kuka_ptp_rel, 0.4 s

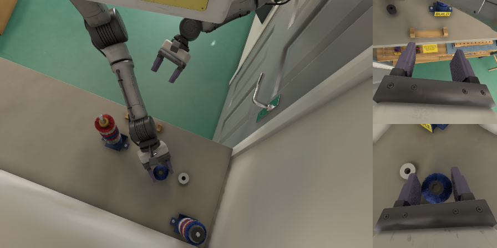R joints -16 -10 -25 82 2 -15 159, 350 64 54, 71 45 -55, 54 -84 0, 55. L joints -52 24 -53 117 89 33 76, 24 26 173, 74 -40 -55, -48 -88 0, 63. Torso joints 562. Base. Camera 459 55 841, -36 9 -93, -9 99 13

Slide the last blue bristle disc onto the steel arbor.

R: PTP_REL {A1 -11.16, A2 1.47, A3 -2.65, A4 19.19, A5 -4.27, A6 -8.91, A7 0.67}
R: GRIP(52.2)
L: PTP_REL {A1 3.27, A2 -5.62, A3 6.39, A4 -1.95, A5 4.16, A6 4.36, A7 3.48}
L: GRIP(57.3)
